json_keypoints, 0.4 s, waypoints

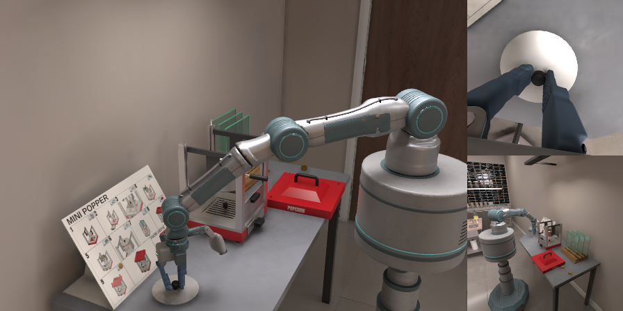R 478 579 25, 0 0 -100, -50 -87 0, 22. Base. Camera -417 1404 959, 59 -71 -39, -77 -64 0
{"arm": {"points": [477.9, 579.0, 145.4, 488.1, 597.4, 25.4, 467.0, 560.5, 25.5]}, "base": [0.0, 0.0, 0.000]}

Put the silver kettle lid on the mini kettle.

{"arm": {"points": [477.7, 578.6, 149.9, 482.4, 587.4, 29.9, 472.5, 570.1, 29.9]}, "base": [-0.1, -0.1, 0.000]}
